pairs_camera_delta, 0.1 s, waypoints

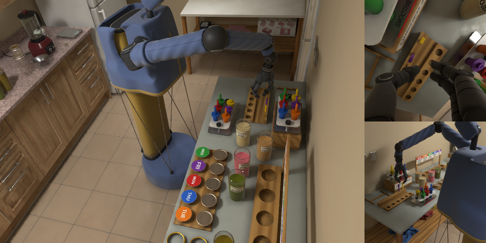R 491 -171 1913, -2 72 69, -97 14 -17, 24, tips 0 -24 177, 15 22 178, -15 23 178. Base. Camera 1397, -11 -73 -68

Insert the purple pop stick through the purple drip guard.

position x=+41 y=+8 z=-4 rotation rx=-0.3 ry=-6.9 rz=-6.5 grip=+1 thumb thumb_x=+0 thumb_y=+0 thumb_z=-1 index index_x=+0 index_y=+1 index_z=+0 middle middle_x=+0 middle_y=+0 middle_z=+0 | base forward=+0 left=-1 turn_left=+0.0
